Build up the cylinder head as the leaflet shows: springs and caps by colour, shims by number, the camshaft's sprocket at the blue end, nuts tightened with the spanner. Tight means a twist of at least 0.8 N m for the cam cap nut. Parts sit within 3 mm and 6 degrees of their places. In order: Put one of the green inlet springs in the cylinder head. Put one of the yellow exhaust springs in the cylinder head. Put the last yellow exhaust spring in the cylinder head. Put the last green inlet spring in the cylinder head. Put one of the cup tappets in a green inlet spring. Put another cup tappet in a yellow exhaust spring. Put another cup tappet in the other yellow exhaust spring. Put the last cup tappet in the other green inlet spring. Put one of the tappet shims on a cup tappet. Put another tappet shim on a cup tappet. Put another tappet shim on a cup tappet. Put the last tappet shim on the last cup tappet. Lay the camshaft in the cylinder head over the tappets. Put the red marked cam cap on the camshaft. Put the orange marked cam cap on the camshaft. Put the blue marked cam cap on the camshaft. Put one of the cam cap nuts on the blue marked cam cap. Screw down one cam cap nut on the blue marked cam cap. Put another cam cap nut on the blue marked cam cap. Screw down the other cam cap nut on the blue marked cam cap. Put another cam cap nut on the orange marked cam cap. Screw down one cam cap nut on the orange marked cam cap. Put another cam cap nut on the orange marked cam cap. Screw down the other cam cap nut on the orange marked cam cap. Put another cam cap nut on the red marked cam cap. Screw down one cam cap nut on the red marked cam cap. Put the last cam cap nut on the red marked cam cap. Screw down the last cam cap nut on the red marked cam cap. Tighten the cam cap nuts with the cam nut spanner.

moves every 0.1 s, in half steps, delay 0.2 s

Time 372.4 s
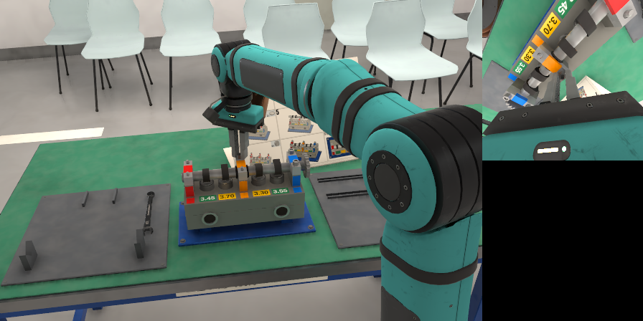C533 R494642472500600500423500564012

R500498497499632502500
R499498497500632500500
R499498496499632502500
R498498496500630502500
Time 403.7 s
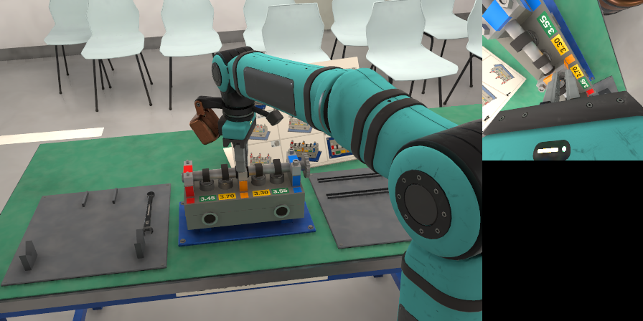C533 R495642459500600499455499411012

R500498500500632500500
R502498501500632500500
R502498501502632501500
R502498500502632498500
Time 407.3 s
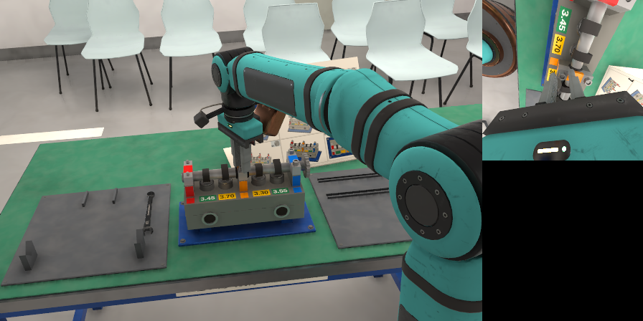C533 R495642460500600500428500570022

hold
R501496497500498500500
hold
hold
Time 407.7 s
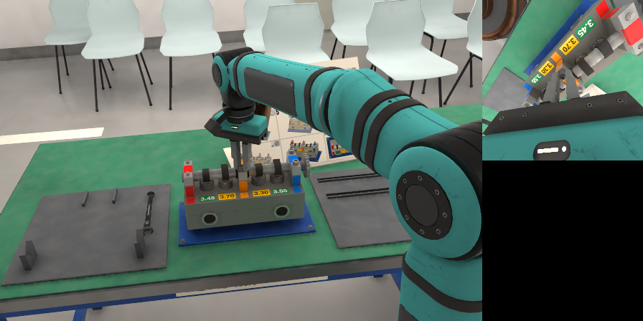C533 R495642460500600500410500543013

hold
R501496497501548502500
R501496497501594502500
R501496497500626500500
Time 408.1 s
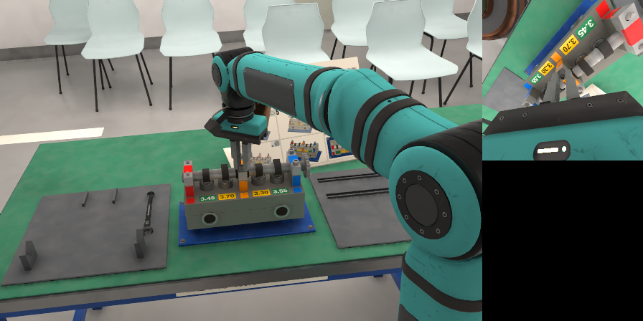C533 R495642460500600500413500549012

R502496499500632500500
R501496498500634500500
R501496498500634500500
R501496498500634500500
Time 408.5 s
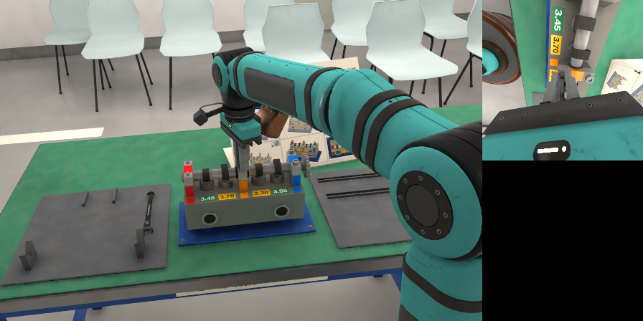C533 R495642459500600500475500597012

R500496500500632500500
R500496500500632502500
R500496500501626502500
R500496500501588502500
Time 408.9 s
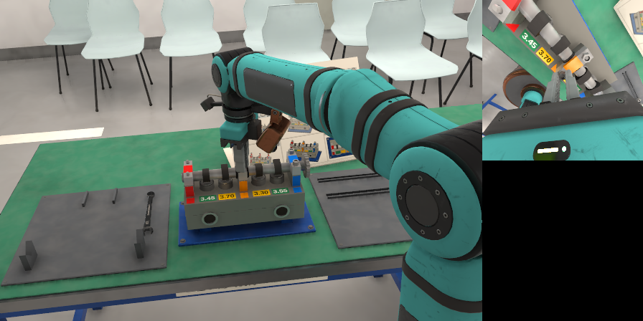C533 R495643459501600500555500584012

R500496500500544500500
R501498498500500500500
hold
hold
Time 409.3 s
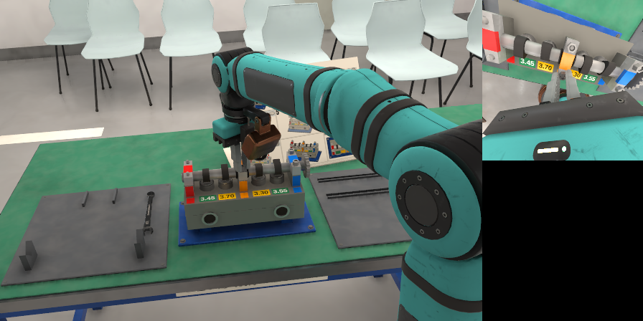C533 R495643459500600500582500558013

hold
hold
R501498498500500500511
hold
hold
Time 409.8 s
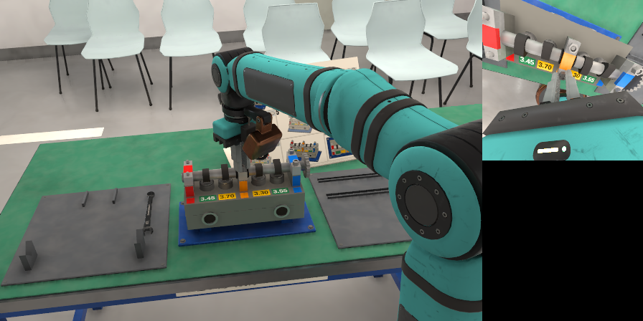C533 R495643459500600500579500561013

R502496497502500501500
hold
hold
R501498498
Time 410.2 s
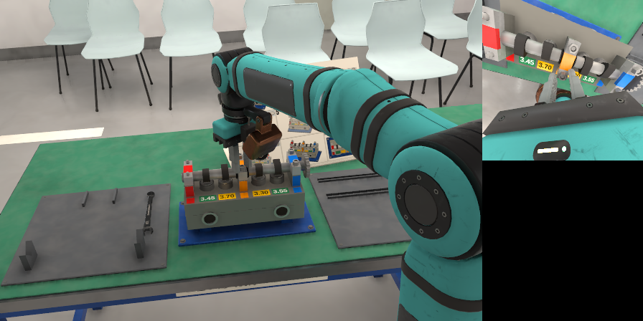C533 R495643459500600500579500561024

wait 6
R500496497
hold
hold
hold
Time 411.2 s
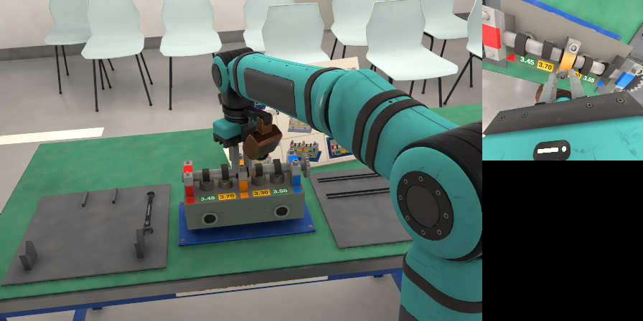C533 R495642459500600500579500561024

R506476499
R515454504500494500500
R539444515500464500500
R566452526500428500500
R585470537500404500500
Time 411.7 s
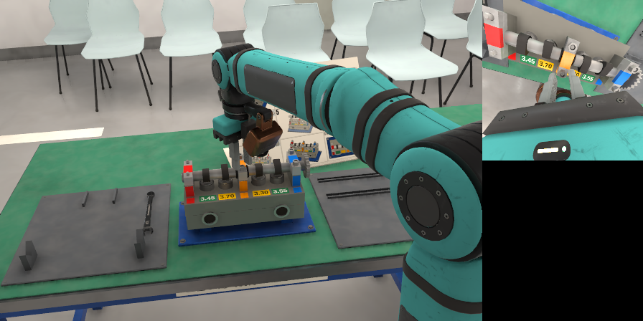C533 R496638460500600500578500563024

R590486538500394500503
R589498541500392500500
R588506539502390499500
R589510539502390500500
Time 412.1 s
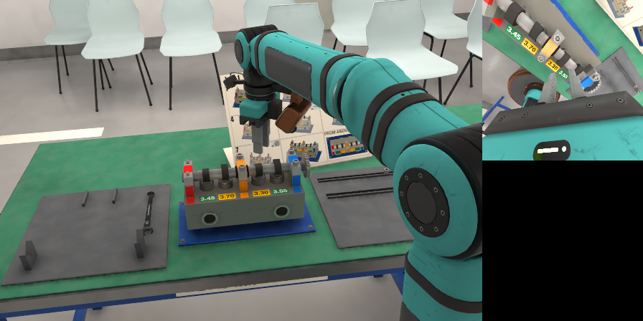C533 R511633466499600500530501595027

R590514539502388498500
R592516540502388498500
R592520541501386498500
R593520539501386498500
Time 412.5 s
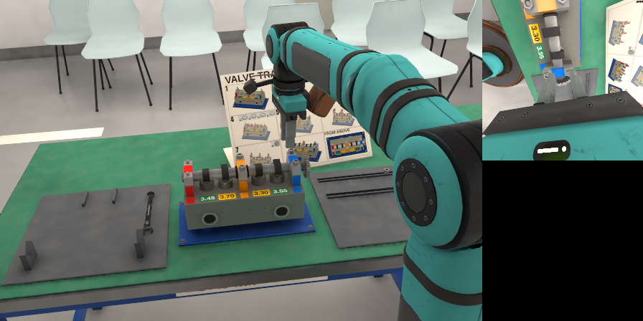C533 R526635474499600500463500593027

R591522539501386498500
R589522538501386499500
R588524539502386499500
R589524540502386499500
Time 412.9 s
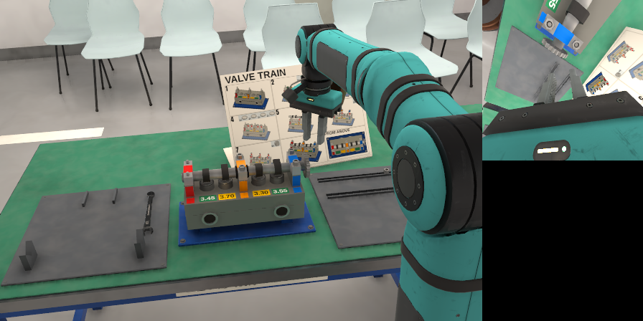C533 R543639481500600499411500546027

R588524539500386500500
R587526540500386500500
R587530538500386500500
R586534538500386500500
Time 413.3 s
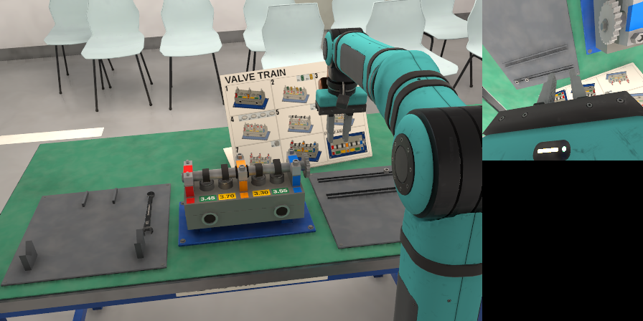C533 R559644489500600499403500476027

R585536536501386498500
R585540539501384498500
R584544537502382499500
R580552535500380500500
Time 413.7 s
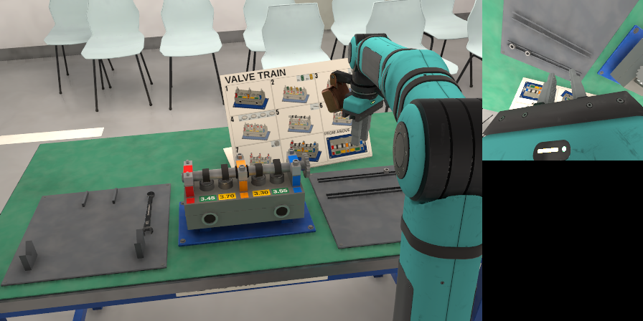C533 R574650496500600499442499418027

R575560533500380500500
R565572529500380500500
R553578524500386500500
R536568514500416498500
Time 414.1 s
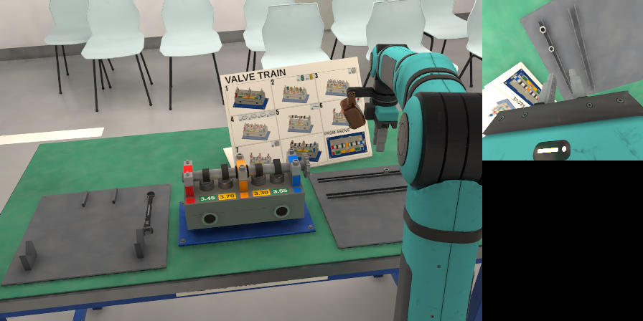C533 R588660502500600500513500401027

R519550506501450498500
R506526501501478498500
hold
hold
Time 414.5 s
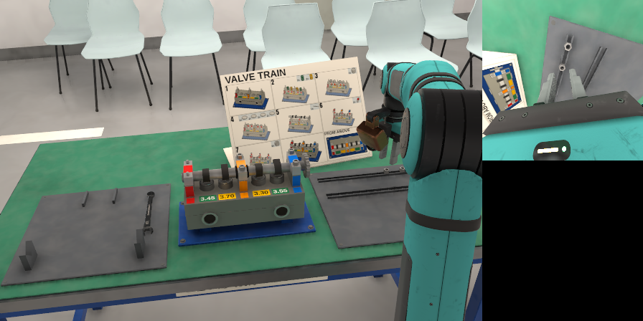C533 R595672505500600500558500419027

hold
hold
hold
R497498498
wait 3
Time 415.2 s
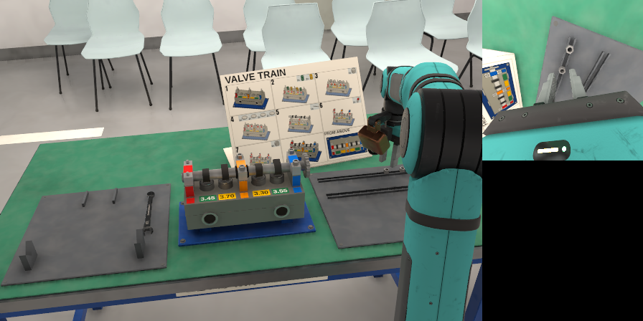C533 R595673505500600500559500420027

R498514499500502500500
R498532499
R498538499
R498528499
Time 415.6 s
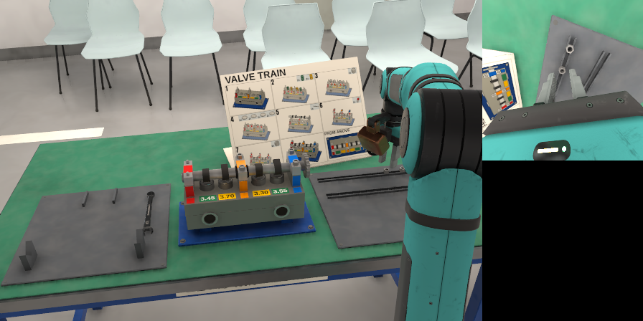C533 R594676505500600500559500419027

hold
R498504499
hold
hold
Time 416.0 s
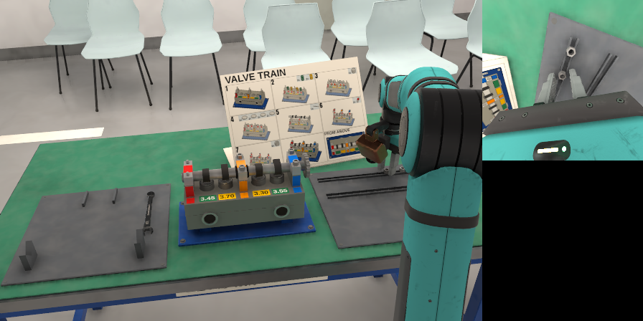C533 R594680505500600500559500419027

hold
R500496497500500500473
hold
hold
hold
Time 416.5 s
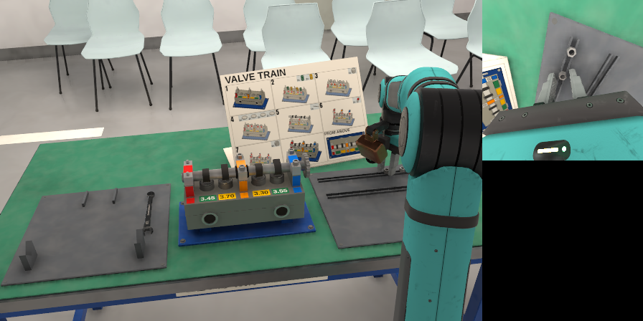C533 R594680505500600500559500419013

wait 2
R494474498
R485448494502498501500
R455420487502486501500
R423408476500474500500
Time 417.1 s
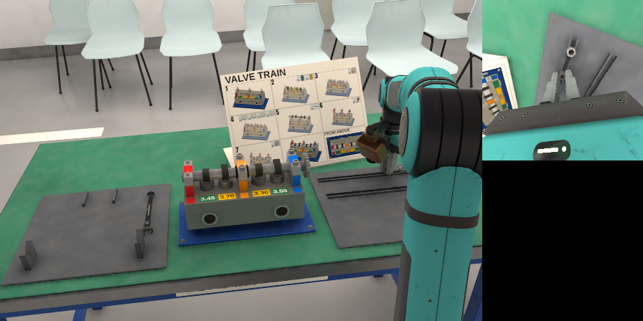C533 R594678505500600500559500419012

R390410469500462500500
R371420464500458500500
R359434459500456500500
R353444458500456500500
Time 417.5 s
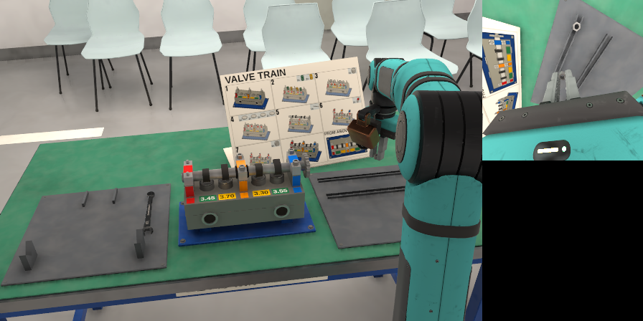C533 R580662501500600500571500430012

R350450456498456501500
R348454456498456501500
R349454457499454503500
R349456457499454503500
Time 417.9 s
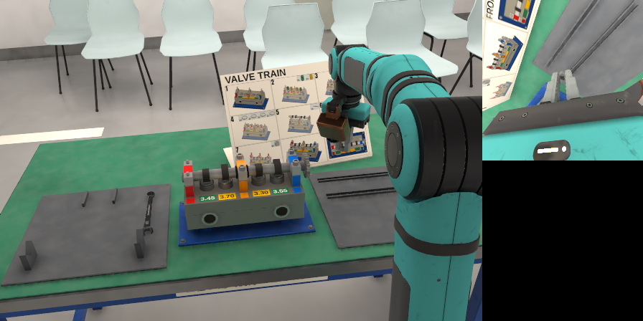C533 R554652494501600500588499452012

R348456457499454503500
R346458456501456502500
R348460456500456502500
R348462457500456502500
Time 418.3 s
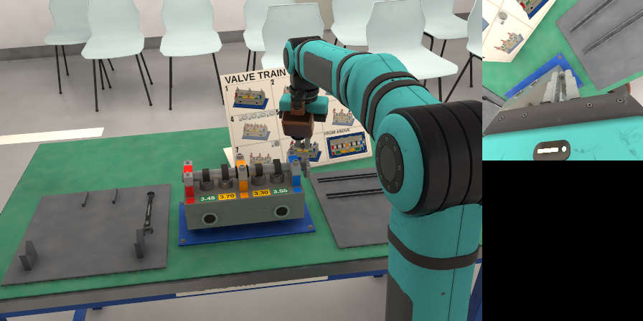C533 R526645487501600500598500479012

R348464457498456502500
R346468457498456500500
R345472456500454502500
R347478456500454502500
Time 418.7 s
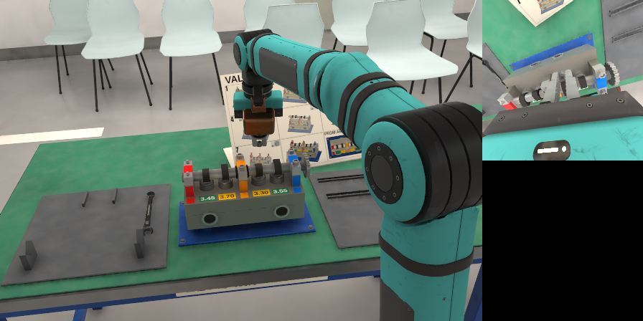C533 R499638479500600500600500506012

R357490458500458502500
R373504463500464502500
R410520474499474502500
R446526484
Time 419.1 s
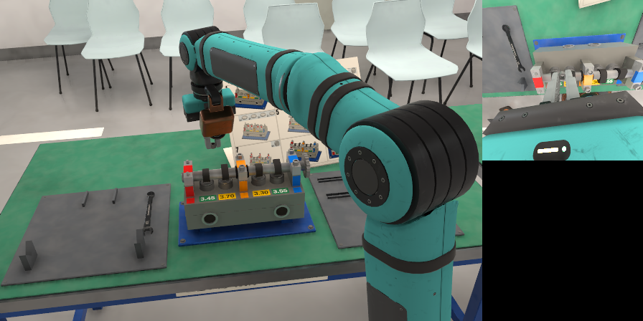C533 R472635471501600500595499532012

R479518493
R493508497
hold
hold
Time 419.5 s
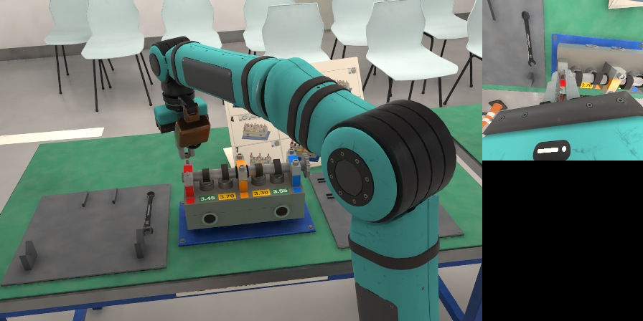C533 R463639469500600500591500540012

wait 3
R504498500
R505498498
hold
R503496497
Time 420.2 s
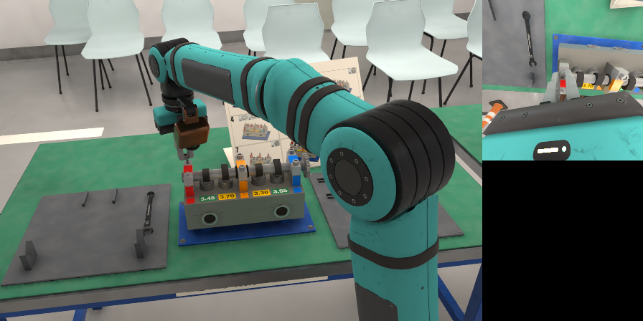C533 R462639469500600500591500540012

hold
hold
R503500499
R503502499500498500500
R503504497
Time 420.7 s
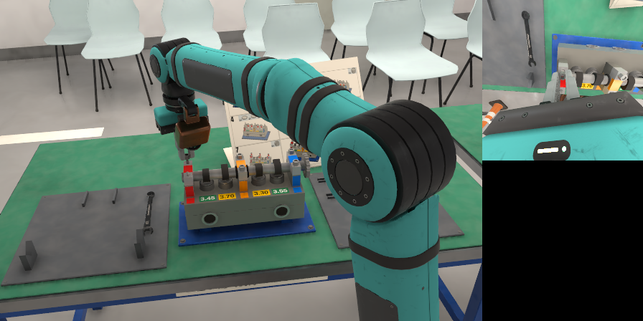C533 R463639469500600500592500540012

R502506496
R502508496
R501506498
R503504499
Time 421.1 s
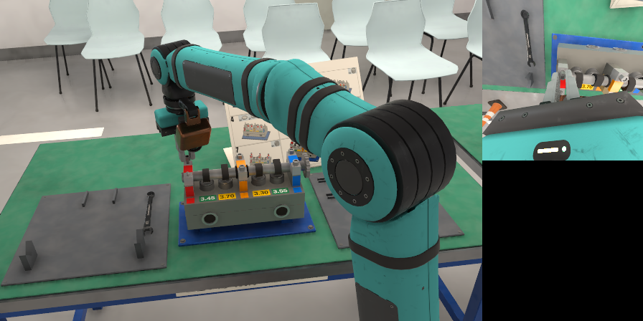C533 R463641469500600500591500541012

hold
hold
R503498499500546500500
R503496499500592500500
R503496499500624500500
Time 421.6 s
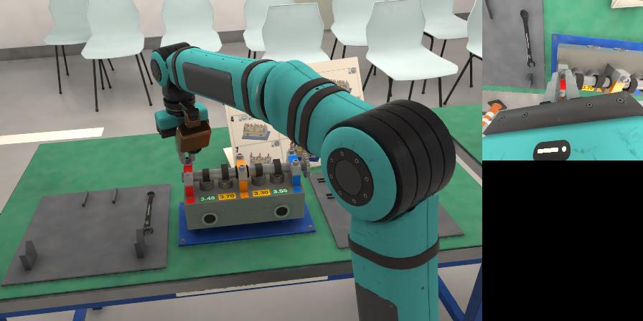C533 R463641469500600500592500540012

R502496498500630500500
R502496498500630500500
R503496497500630500500
R504496498500630500500
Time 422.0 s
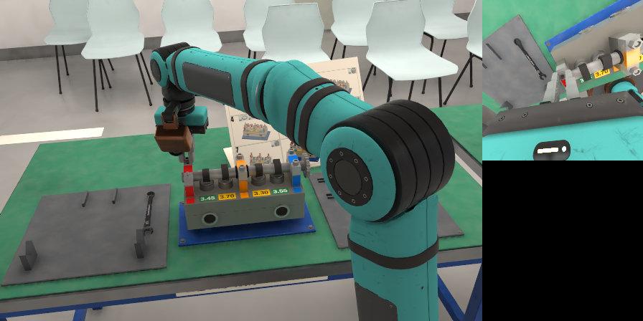C533 R463642469500600500595500469012

R503496498500632500500
R504496498500632500500
R504496498500632500500
R505496498500632500500
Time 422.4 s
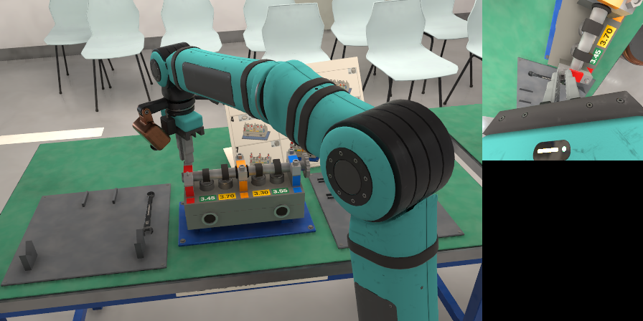C533 R463642469500600500543500409012

R504496497500632500500
R504496498500632498500
R505496496499630498500
R504496495499630498500
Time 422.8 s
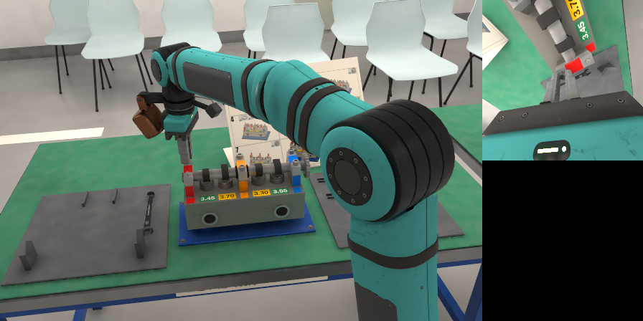C533 R463642469499600500463500407012

R505496496500630500500
R504496495500632500500
R505496496500632500500
R504496495499632498500
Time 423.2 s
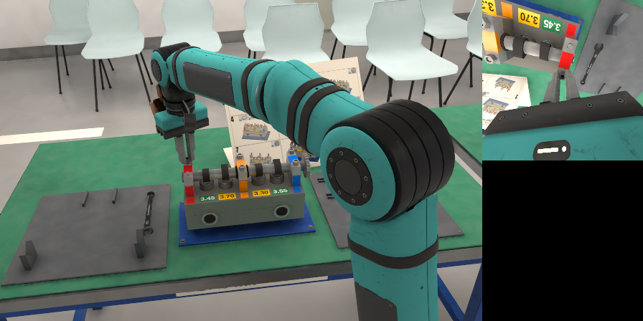C533 R463642469499600500407499463012

R502496496498632498500
R503496496498632498500
R502496495500630500500
R502496496500630500500
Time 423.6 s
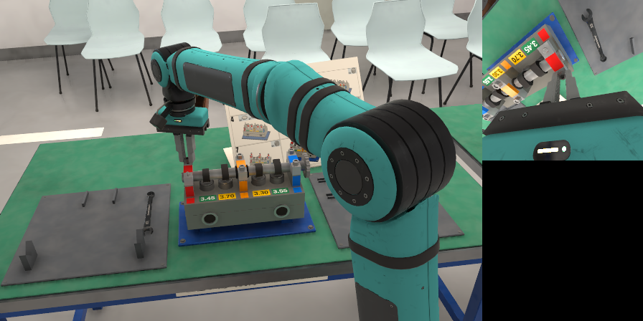C533 R463642469500600500410500543012

R502496496499630499500
R502496497498632499500
R502496496498632499500
R501496496500630502500
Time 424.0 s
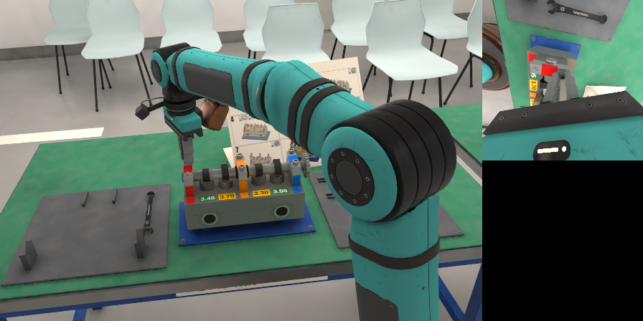C533 R463642469500600500469500595012

R502496496500630502500
R502496498500610500500
R501496497498568501500
hold
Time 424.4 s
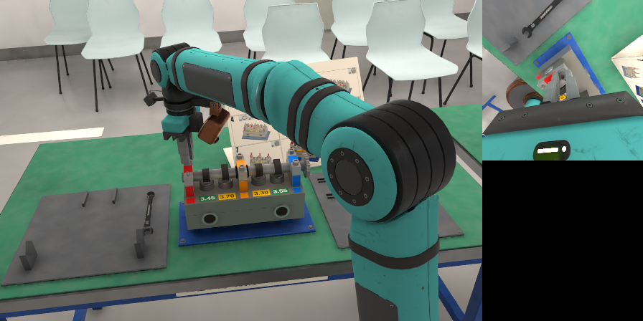C533 R463642469500600501548499588012

hold
hold
R502496499500500500510
hold
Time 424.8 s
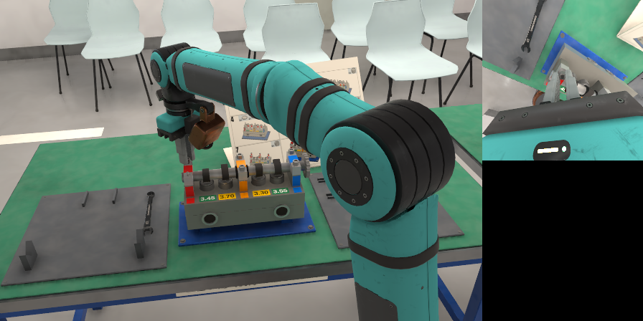C533 R463642469500600500564500577012

hold
hold
R503498497500494500500
R503498497500458500500
R503496497500414500500
